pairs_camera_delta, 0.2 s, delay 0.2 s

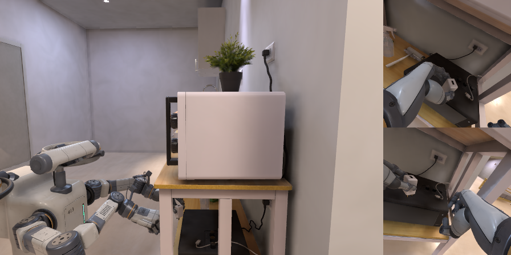R -117 413 902, 42 86 30, 89 -31 -34, 17, tips 17 25 106, 17 69 108, 6 44 75, -10 40 67, -22 39 60. L -59 366 1018, 57 57 -59, -76 9 -64, 24, tips 15 -26 124, 23 -65 125, 6 -65 125, -10 -42 56, -22 -42 51. Camera 1067, 0 -99 -12

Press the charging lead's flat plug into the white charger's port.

R: position x=+72 y=+18 z=+8 rotation rx=+3.2 ry=+4.5 rz=+5.4 grip=-1 thumb thumb_x=+0 thumb_y=+1 thumb_z=+0 index index_x=-1 index_y=+0 index_z=+0 middle middle_x=+0 middle_y=+0 middle_z=+0 ring ring_x=+0 ring_y=+0 ring_z=+0 little little_x=+0 little_y=+0 little_z=-1 | L: position x=-41 y=-35 z=+30 rotation rx=+2.0 ry=+13.9 rz=+8.5 grip=-15 thumb thumb_x=+3 thumb_y=-29 thumb_z=-11 index index_x=-2 index_y=+15 index_z=-5 middle middle_x=+0 middle_y=+15 middle_z=-6 ring ring_x=+0 ring_y=+0 ring_z=+1 little little_x=+0 little_y=+0 little_z=+0
